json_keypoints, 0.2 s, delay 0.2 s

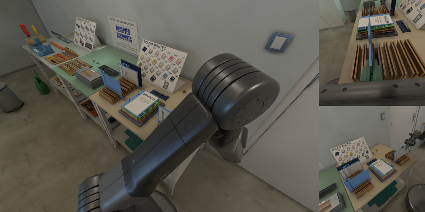R 86 -446 897, 86 12 -50, 12 -99 -3, 4. Base. Head -44 45. Camera -113 -59 1462, 51 -49 -71, -70 -72 0
{"arm": {"points": [-16.9, -459.9, 956.5, 84.7, -434.1, 896.9, 87.5, -457.5, 896.2]}, "base": [0.0, 0.0, 0.000], "head": [-0.773, 0.787]}

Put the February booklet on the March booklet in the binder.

{"arm": {"points": [-17.4, -461.3, 980.7, 84.5, -436.9, 921.2, 86.9, -457.1, 920.6]}}
